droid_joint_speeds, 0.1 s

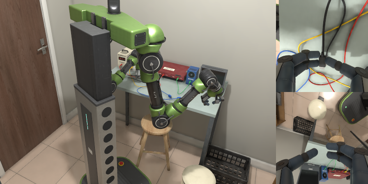R joints 34 6 137 11 -101 -163, 441 -390 199, 20 24 -95, -78 63 0, 18, tips 0 -18 130, 12 17 131, -12 17 131. L joints 11 -1 118 -13 -80 -158, 486 323 51, 0 -3 -100, 82 57 -2, 10, tips 0 15 127, 12 -12 130, -12 -12 131. Torso joints 636. Base. Camera -646 -996 1003, 55 64 -53, 77 -64 2

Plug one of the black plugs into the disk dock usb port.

[0.00, 0.00, 0.00, 0.00, 0.00, 0.00, 0.86, 0.000, 0.000, 0.000, 0.000, 0.000, 0.000, 0.000, 0.000, 0.000, 0.07, 0.35, -0.34, -0.51, -0.37, 0.87, 1.00, 0.000, 0.000, 0.000, 0.000, 0.000, 0.000, 0.000, 0.000, 0.000, 0.000, 0.000, 0.000, 0.00]
